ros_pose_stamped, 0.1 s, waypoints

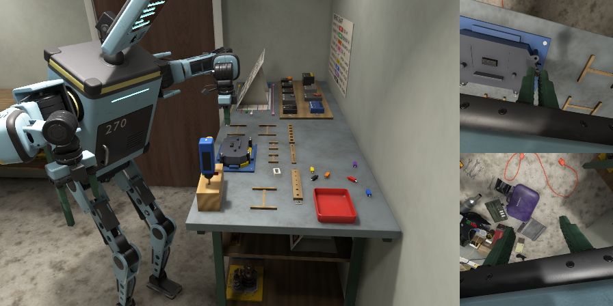R 352 -376 144, 1 0 -100, 17 99 0, 70. L 346 322 127, 1 1 -100, -46 89 0, 8. Base. Camera 1135 -778 650, -52 73 -44, 83 56 -4
right_pose: {position: {x: 0.3521, y: -0.3759, z: 0.1441}, orientation: {x: 0.085, y: 0.996, z: 0.002, w: 0.003}}
right_gripper: {position: 0.0700}
left_pose: {position: {x: 0.3460, y: 0.3217, z: 0.1273}, orientation: {x: -0.239, y: 0.971, z: 0.004, w: 0.007}}
left_gripper: {position: 0.0078}
base: {forward: 0.0000, left: 0.0000, turn_left: 0.000}

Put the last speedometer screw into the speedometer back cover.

right_pose: {position: {x: 0.3529, y: -0.3753, z: 0.1449}, orientation: {x: 0.085, y: 0.996, z: 0.002, w: 0.003}}
left_pose: {position: {x: 0.3467, y: 0.3218, z: 0.1164}, orientation: {x: -0.241, y: 0.971, z: 0.003, w: 0.009}}
left_gripper: {position: 0.0000}
base: {forward: 0.0000, left: 0.0001, turn_left: 0.000}
